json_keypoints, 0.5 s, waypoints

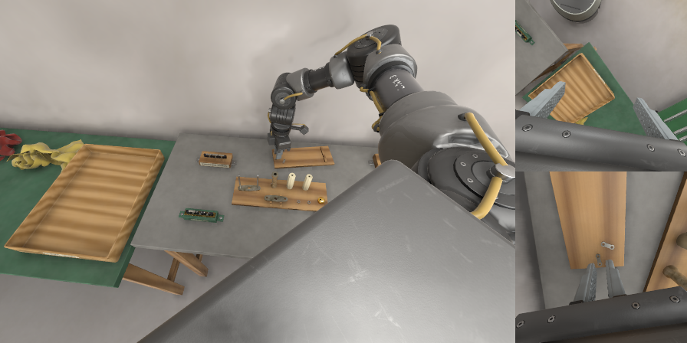R 509 -421 47, 0 0 -100, -93 36 0, 16. L 506 381 444, 0 0 -100, 0 100 0, 110. Head -35 55. Camera 109 -41 700, 47 -33 -82, -57 -82 0
{"right": {"points": [509.2, -420.6, 167.2, 526.3, -427.2, 47.2, 492.3, -414.1, 47.2]}, "left": {"points": [505.8, 381.1, 563.7, 505.8, 446.1, 443.7, 505.8, 316.1, 443.7]}, "head": [-0.609, 0.959]}

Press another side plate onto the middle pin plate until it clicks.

{"right": {"points": [512.7, -422.2, 149.9, 530.1, -429.2, 30.0, 496.2, -415.8, 29.9]}, "left": {"points": [506.1, 380.8, 563.7, 506.0, 445.8, 443.7, 506.1, 315.8, 443.7]}}
